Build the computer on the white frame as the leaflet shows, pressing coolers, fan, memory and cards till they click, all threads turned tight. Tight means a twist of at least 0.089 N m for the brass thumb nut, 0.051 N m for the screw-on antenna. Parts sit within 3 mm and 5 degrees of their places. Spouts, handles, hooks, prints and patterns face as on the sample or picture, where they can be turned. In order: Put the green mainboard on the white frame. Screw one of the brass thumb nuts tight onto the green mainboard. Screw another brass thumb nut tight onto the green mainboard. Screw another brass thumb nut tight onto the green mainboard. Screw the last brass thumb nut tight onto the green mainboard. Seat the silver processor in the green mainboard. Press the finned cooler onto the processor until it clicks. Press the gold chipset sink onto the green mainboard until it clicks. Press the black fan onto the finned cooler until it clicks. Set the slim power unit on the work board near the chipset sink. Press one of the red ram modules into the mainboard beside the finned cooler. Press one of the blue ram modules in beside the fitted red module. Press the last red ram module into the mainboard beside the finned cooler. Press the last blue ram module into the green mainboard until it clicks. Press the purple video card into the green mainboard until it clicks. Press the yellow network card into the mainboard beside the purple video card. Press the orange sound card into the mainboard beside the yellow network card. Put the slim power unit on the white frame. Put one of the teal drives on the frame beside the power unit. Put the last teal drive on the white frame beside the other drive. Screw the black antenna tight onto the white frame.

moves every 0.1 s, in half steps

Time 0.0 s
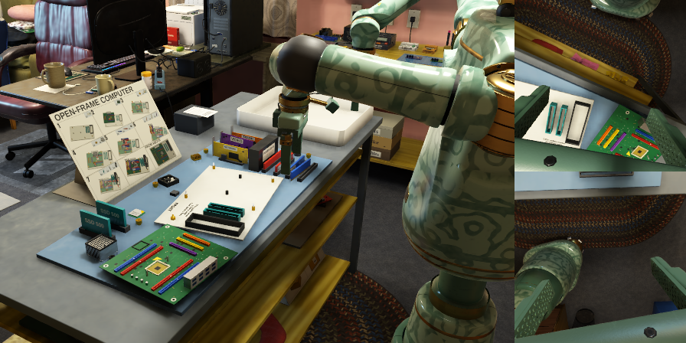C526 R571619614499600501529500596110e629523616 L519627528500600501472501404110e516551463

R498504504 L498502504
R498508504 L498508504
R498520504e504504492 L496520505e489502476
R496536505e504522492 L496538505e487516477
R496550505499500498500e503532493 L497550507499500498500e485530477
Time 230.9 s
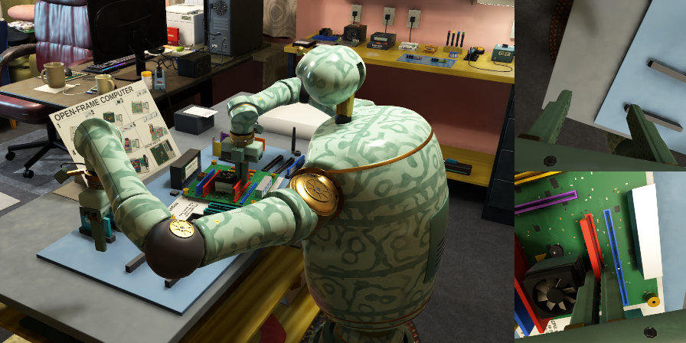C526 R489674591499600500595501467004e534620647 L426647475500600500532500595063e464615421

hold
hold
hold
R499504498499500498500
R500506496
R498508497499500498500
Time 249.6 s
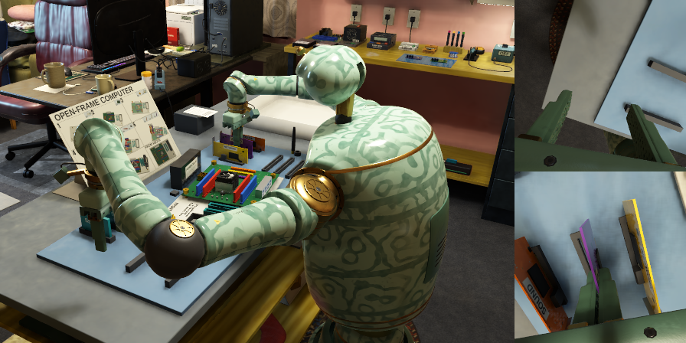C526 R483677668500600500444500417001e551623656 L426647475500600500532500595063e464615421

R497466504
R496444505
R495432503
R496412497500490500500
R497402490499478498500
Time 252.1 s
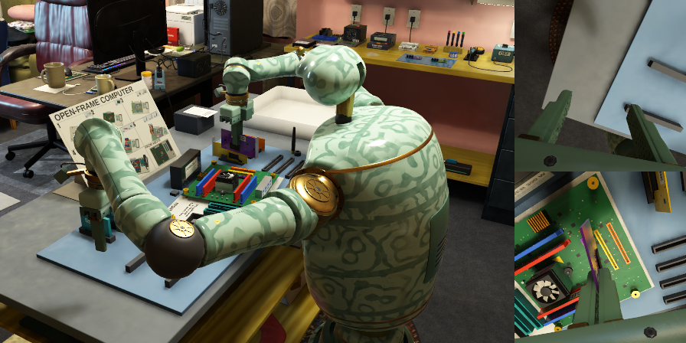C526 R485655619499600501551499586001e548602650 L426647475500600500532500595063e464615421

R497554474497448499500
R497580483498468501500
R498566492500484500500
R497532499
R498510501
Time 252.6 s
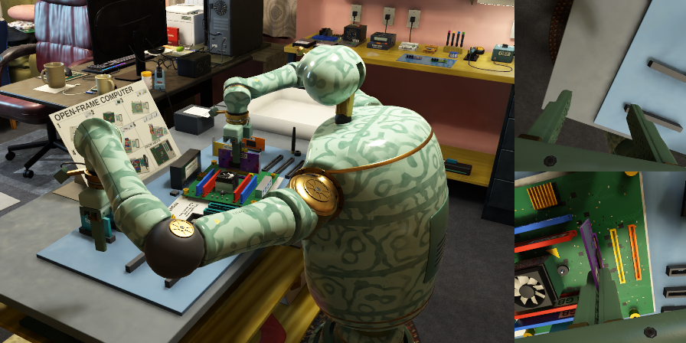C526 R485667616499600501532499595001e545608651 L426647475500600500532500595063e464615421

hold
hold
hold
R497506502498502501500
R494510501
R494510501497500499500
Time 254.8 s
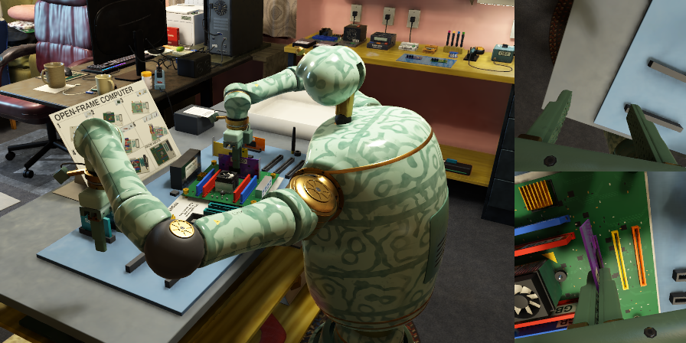C526 R485672616499600500532501595001e545610652 L426647475500600500532500595063e464616421

hold
R497498502
R497500502500500500512
R497502502
R497504502
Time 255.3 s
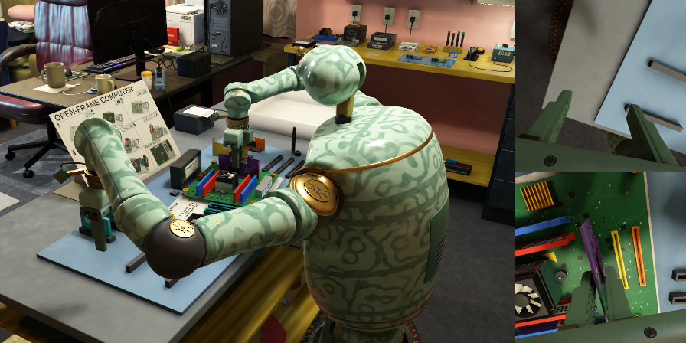C526 R484671616498600500532501595013e545610652 L426647475499600500532500595063e464615421

hold
hold
hold
R498486501
R497466502
R497448502
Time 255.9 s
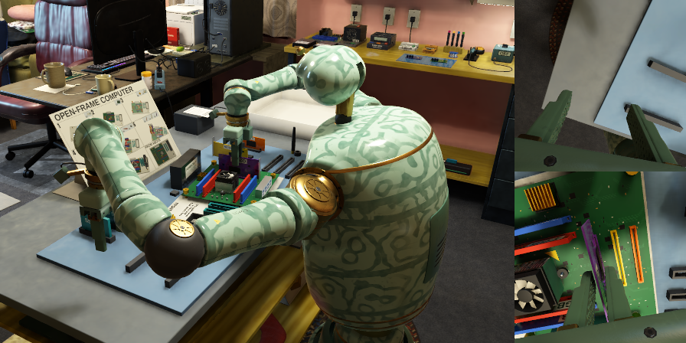C526 R484668616498600500532501595013e546608651 L426647475500600500532500595063e464615421

R497442502499502498500
R496452505499510498500
R494470510500522500500
R491482521500540500500
R490488531500560500500
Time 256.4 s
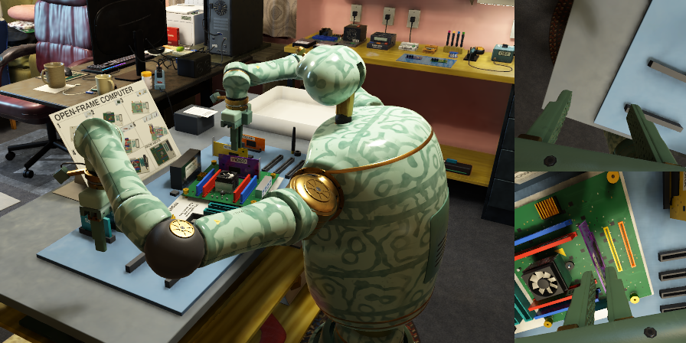C526 R484656618499600500547501588013e547603650 L426647475500600500532500595063e464615421

R488494536500576500500
R489498541499584498500
R485500543499588498500
R486500545502590499500
R488502544502590499500
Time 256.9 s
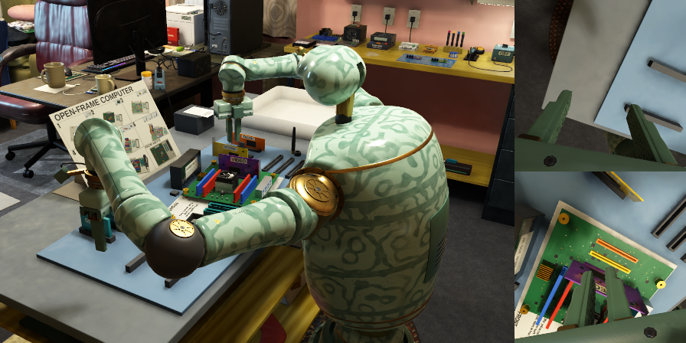C526 R481655628499600500595501531013e547605651 L426647475500600500532500595063e464615421

R488502544502590499500
R485504543500588500500
R485504543500590500500
R487506542500590500500
R487506542502590499500
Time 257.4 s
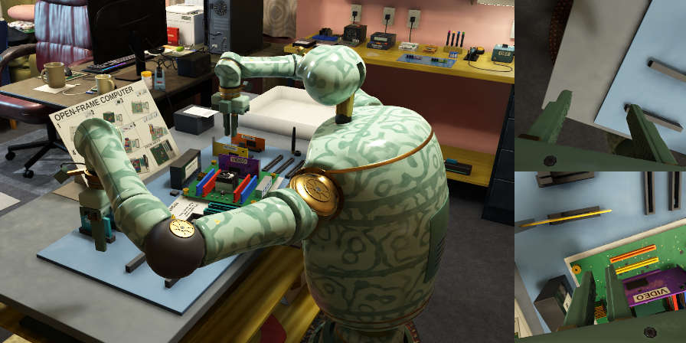C526 R479655639500600500587500451013e547607651 L426647475500600500532500595063e464615421

R488508544502588499500
R486510545502588499500
R485510543500590500500
R485510543501590502500
R485512543503590501500
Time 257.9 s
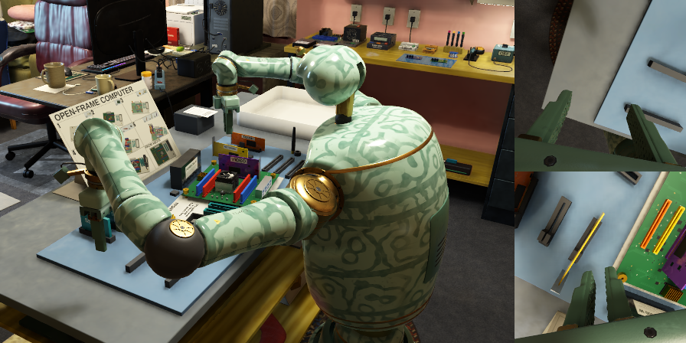C526 R476657650500600499523499403013e545610651 L426647475500600500532500595063e464615421

R485514543502588499500
R486516540500580500500
R487520535500570500500
R491530525500550500500
R493534516502530499500
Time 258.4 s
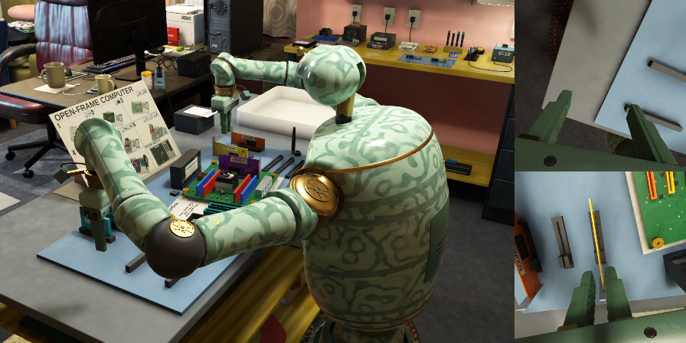C526 R474661659500600499458499409013e542614651 L426647475499600500532500595063e464615421

R494524510502514499500
R494510506
R495504503
hold
hold
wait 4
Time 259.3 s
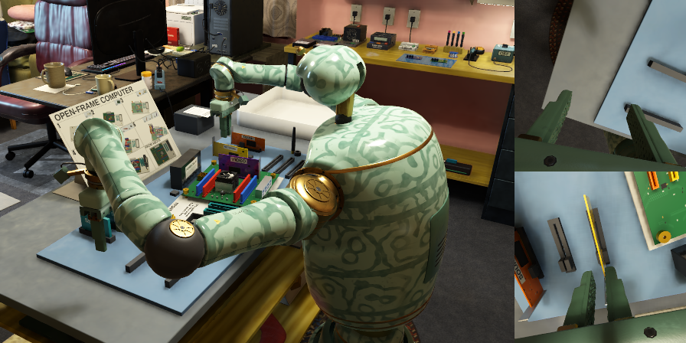C526 R474664660500600500452500412013e541616651 L426647475500600500532500595063e464615421

R505506497
R515510489
R520514487499498503500
R518518487
R511530491
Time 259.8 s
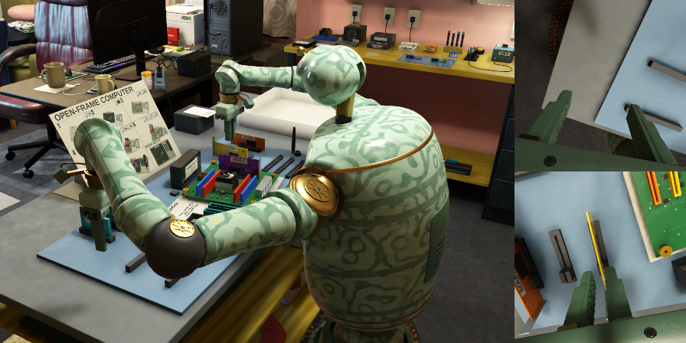C526 R478666657499600500453499412013e547618654 L426647475500600500532500595063e464615421

R501540497
R497548502
R495546503
R497534502
R497518502
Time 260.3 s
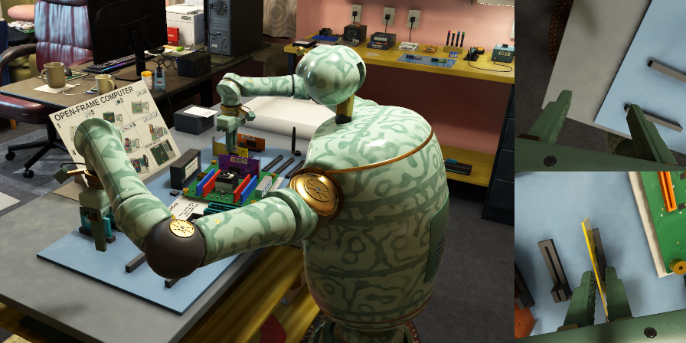C526 R478676656499600500453499412013e548623654 L426647475500600500532500595063e464615421

hold
hold
R495504503500500500487
hold
hold
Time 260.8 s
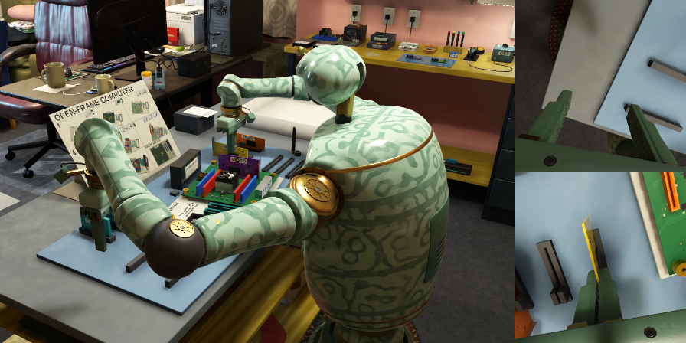C526 R479677656499600500453499412001e548623655 L426647475500600500532500595063e464615421

R497502502
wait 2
R497482502
R497458502
R497436502
R497420502
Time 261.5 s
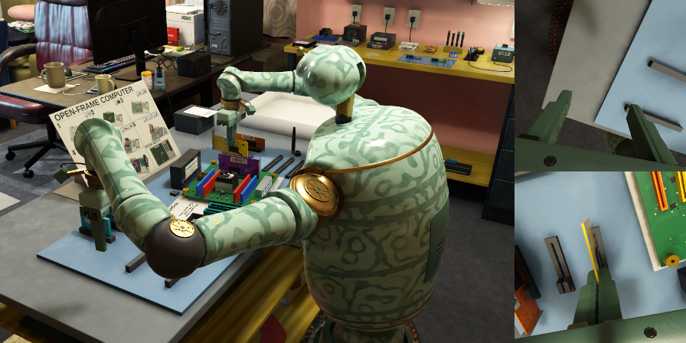C526 R479669656499600500453499412000e548619654 L426647475500600500532500595063e464615421

R496402500499492498500
R497398495499478498500
R499428487500458500500
R501466481500440500500
R503488477499426498500
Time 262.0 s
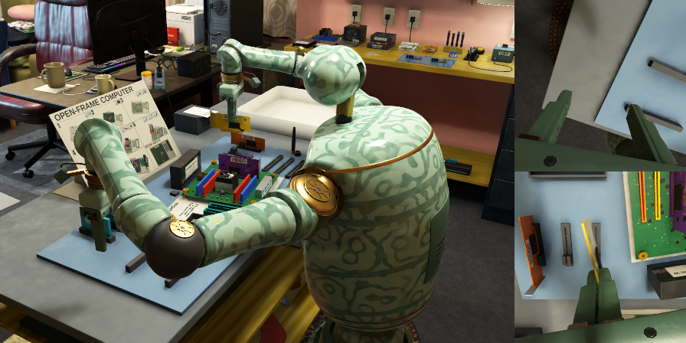C526 R479648653499600500480500402000e548607652 L426647475500600500532500595063e464615421

R503492473499416498500
R504492470500412500500
R504492470500410500500
R504494470500410500500
R504496470499410498500
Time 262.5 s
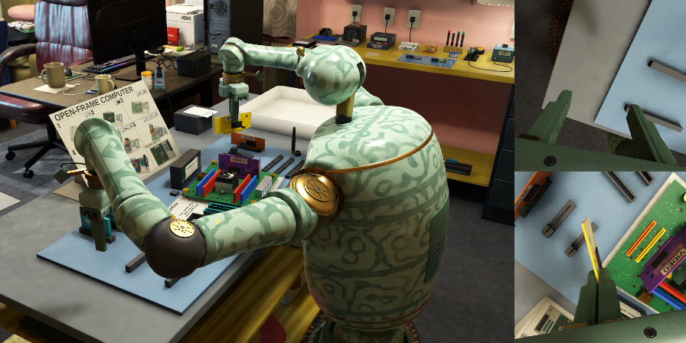C526 R481646645499600501556501417000e550603651 L426647475500600500532500595063e464615421

R504496470499410498500
R504496470498410501500
R504498470498410501500
R504500470500412500500
R504500470499412498500
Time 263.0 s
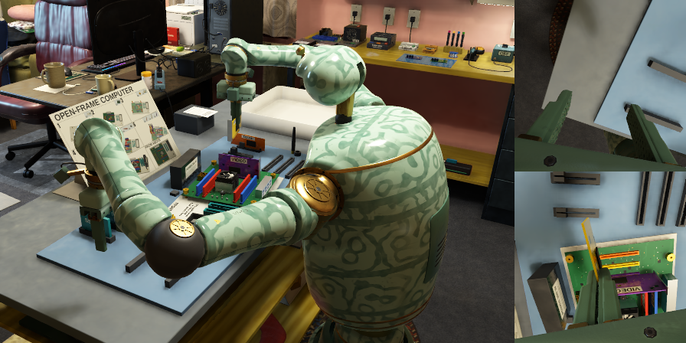C526 R483645637499600501599501485000e551600651 L426647475500600500532500595063e464615421

R504500470499410498500
R504500470500410500500
R503502469498410501500
R504504470497410499500
R504506470499412498500
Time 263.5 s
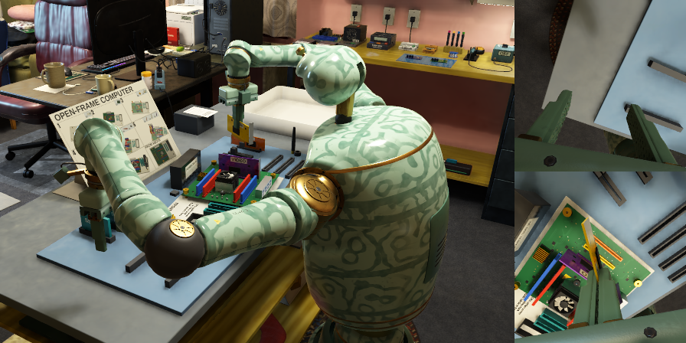C526 R485644628499600500578501563000e552598650 L426647475500600500532500595063e464615421

R503508473500420500500
R502510476498430501500
R502516483497450499500
R500528491499470498500
R498562497500486500500
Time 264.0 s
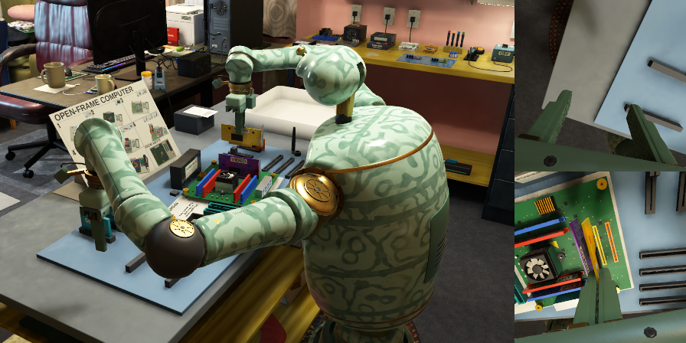C526 R487648623499600499534501594000e551599650 L426647475500600500532500595063e464615421

R497592499
R498594501
R497574502
R498542501
hold
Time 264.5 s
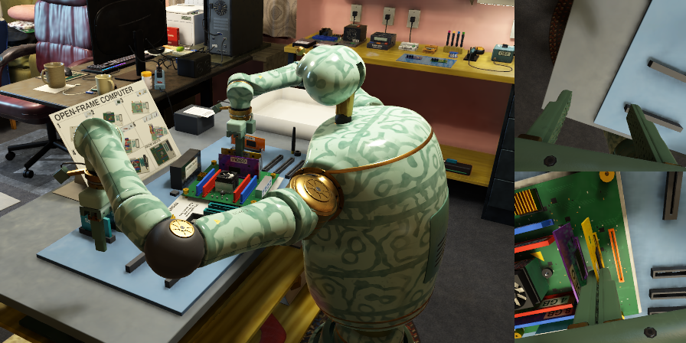C526 R487667622499600499532501595000e550608653 L426647475500600500532500595063e464615421

hold
hold
hold
R496506500502500499500
R496510500503500498500
R497512499
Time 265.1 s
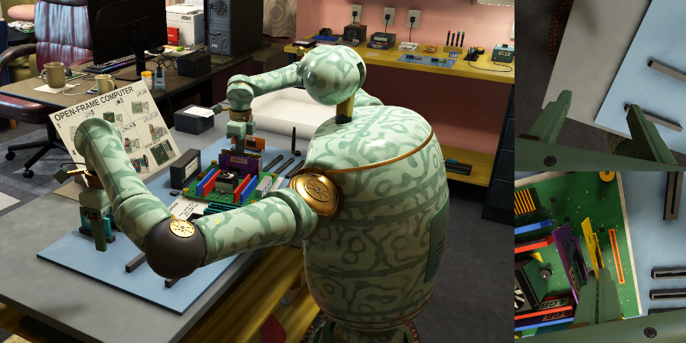C526 R487668622499600501532500595000e549608653 L426647475500600500532500595063e464615421

R498512501502500499500
R498514501
R497516502
R497520502
R495526503
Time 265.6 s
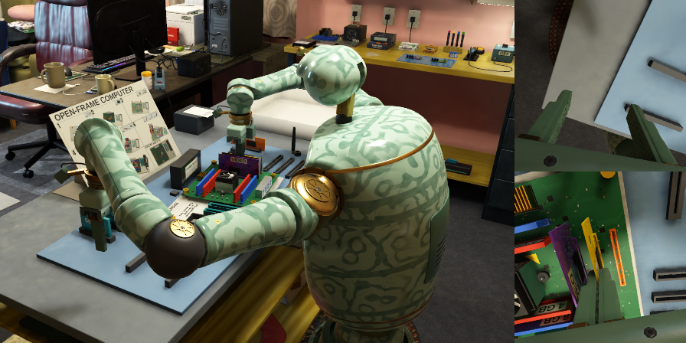C526 R487670622499600501532499595000e549609653 L426647475499600500532500595063e464615421

R495532503
R496538505
R496542505
R496538505
hold
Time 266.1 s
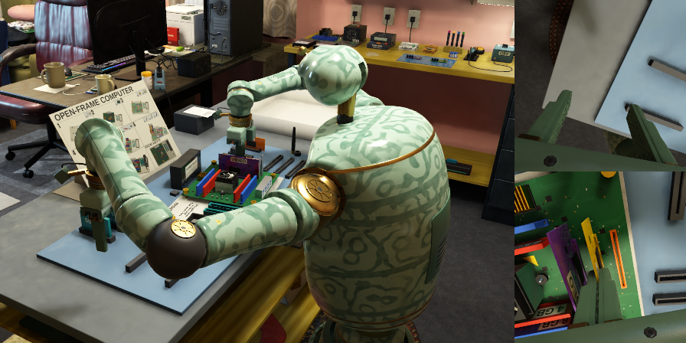C526 R487671622499600502532499595000e548610653 L426647474499600500532500595063e464615421

R496534505
R496524505
R496510505
R496502505
R495496503
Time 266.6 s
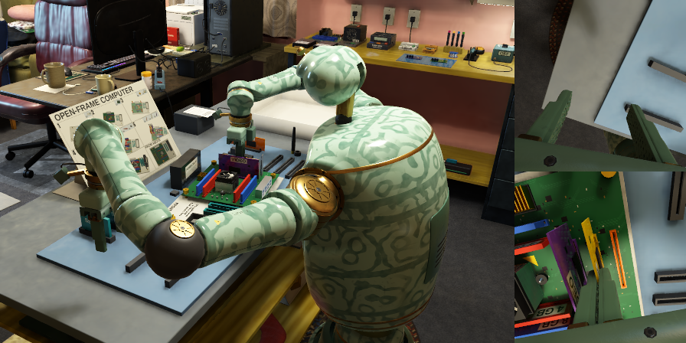C526 R487671622499600502532499595000e549610653 L426647475500600500532500595063e464616421

R495494503
hold
hold
R495498503
R495502503500500500512
hold
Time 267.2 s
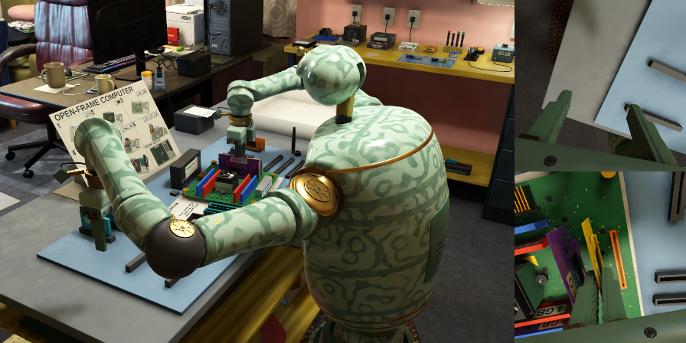C526 R487671622499600501532499595012e549610653 L426647475499600500532500595063e464615421

hold
hold
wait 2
R498488501
R497468502
R497450502
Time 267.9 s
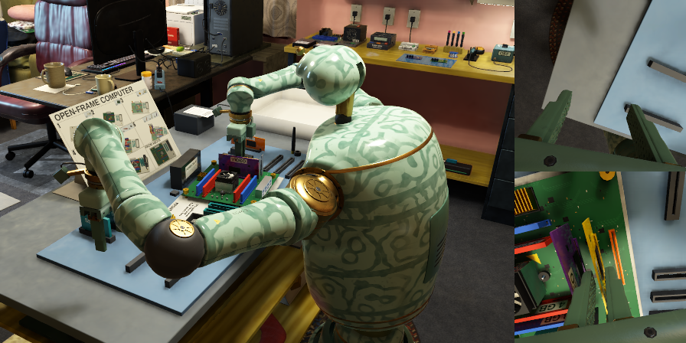C526 R487668622499600501532499595012e549608653 L426647475500600500532500595063e464615421

R497444502
R497454504499510498500
R498472508499522498500
R499484514500542500500
R501488522500562500500
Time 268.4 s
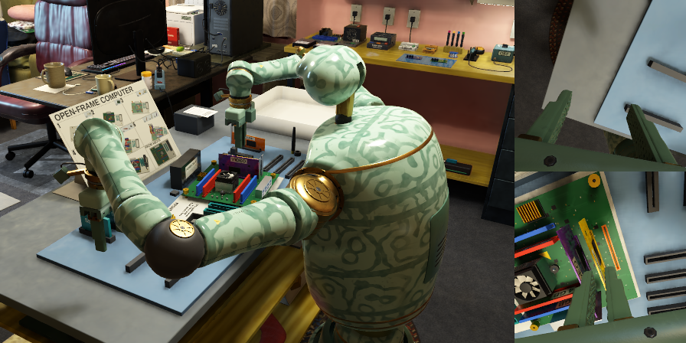C526 R487657624499600501547499588012e551603652 L426647475500600500532500595063e464615421

R501492527502578499500
R502496529502588499500
R503498530500592500500
R503498530500592500500
R503500530500592500500
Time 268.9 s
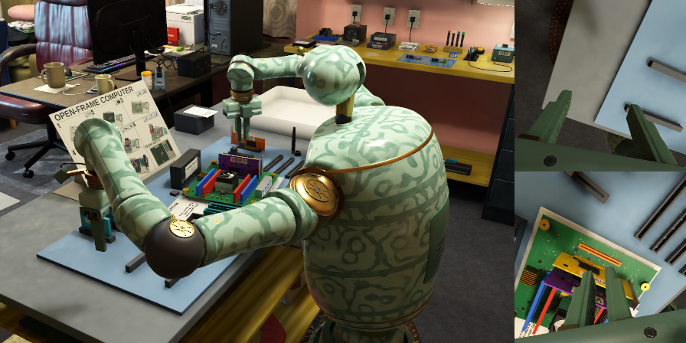C526 R489655631501600501596499529012e554605653 L426647475500600500532500595063e464615421

R503500530500592500500
R503500530502592499500
R502502531502592499500
R501502530501590502500
R503502530501592502500
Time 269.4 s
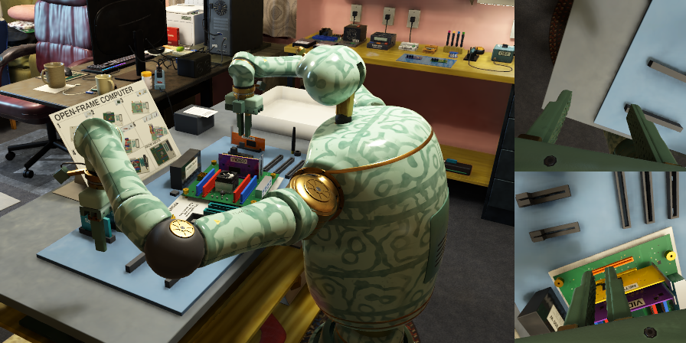C526 R490654638501600500585499448012e556607655 L426647475500600500532500595063e464615421

R503502530500592500500
R503504530502592499500
R503504530502592499500
R502504531502592499500
R502504531500592500500
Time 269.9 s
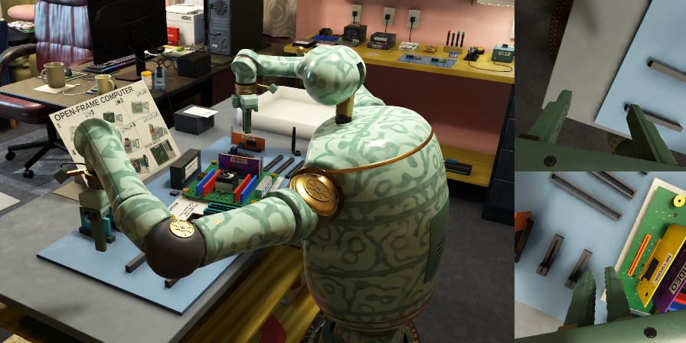C526 R492654646501600500517499401012e559610656 L426647475500600500532500595063e464615421

R502504531501592502500
R503504530503592501500
R503506530502592499500
R502506531502592499500
R502506531502590499500
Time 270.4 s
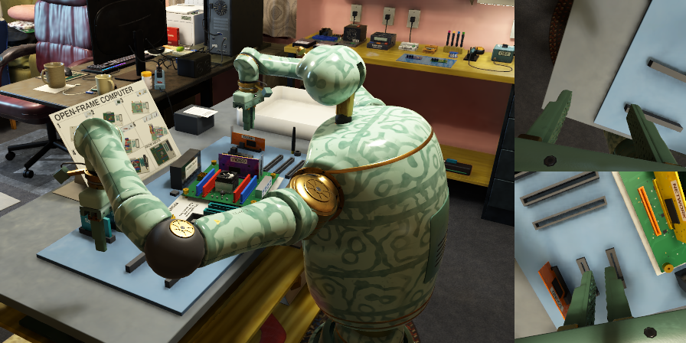C526 R493655654500600500437500422012e561614657 L426647475500600500532500595063e464615421

R503506530500592500500
R502504531501592502500
R503506530502592499500
R503506530502592499500
R502508531502592499500
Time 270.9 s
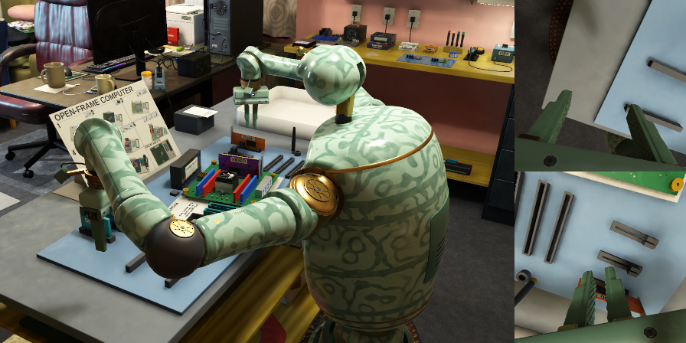C526 R495656661500600500400500495012e562617658 L426647475500600500532500595063e464615421

R502508531500592500500e525498504
R502508531500592500500e525500504
R503508530502592499500
R503510530502592499500
R502510531502590499500
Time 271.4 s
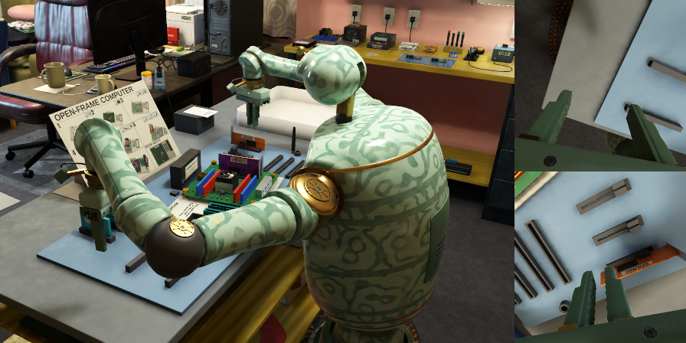C526 R496657669500600500430500571012e563619658 L426647475500600500532500595063e464615421

R502510531502592499500
R502510531500592500500
R502512531500592500500
R502514533502590499500
R502516529502584499500
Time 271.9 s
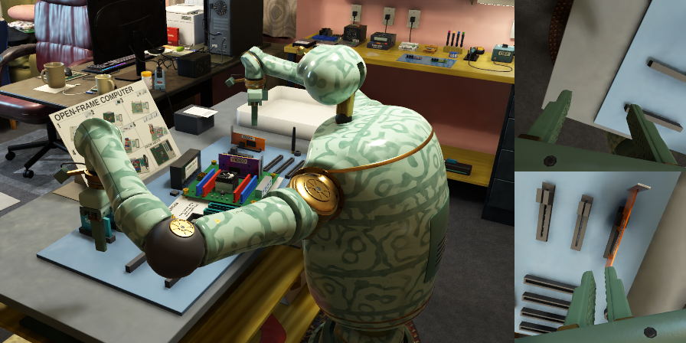C526 R498659677500600500506500600012e562623659 L426647475500600500532500595063e464615421

R500518525500572500500
R499520519500552500500
R498520513500532500500
R498514508502516499500
hold
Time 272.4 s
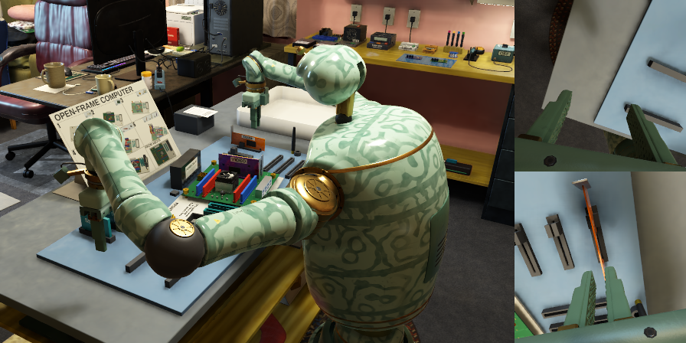C526 R499663681500600500547500588012e562626659 L426647475500600500532500595063e464615421

hold
R486508508
R477512515498500501500
R471516518498502501500
R474520519499502503500
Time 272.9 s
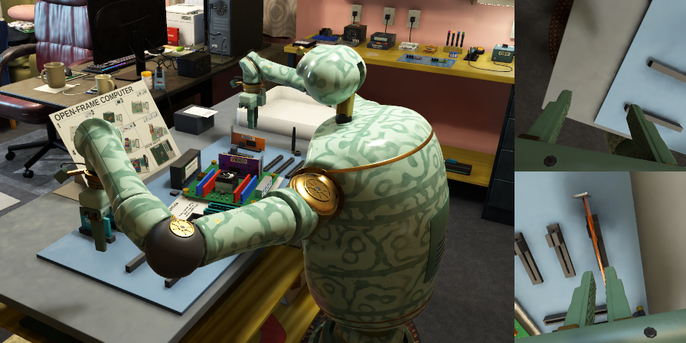C526 R495665683500600499548500588012e557626658 L426647475500600500532500595063e464615421

R485530513
R492542507
R496546505
R495546503
R497532502
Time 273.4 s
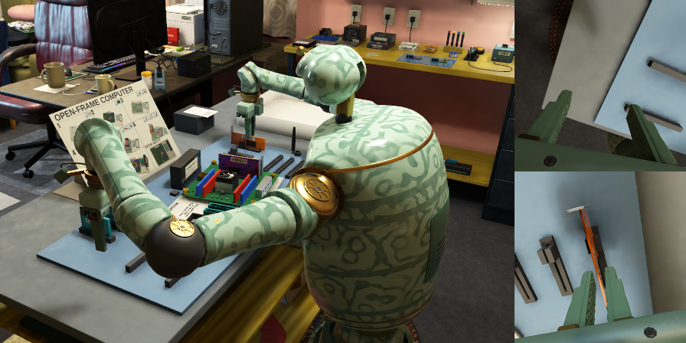C526 R494675684499600500548501587012e557631657 L426647475500600500532500595063e464615421

R497518502
hold
hold
R496502505500500500488
hold
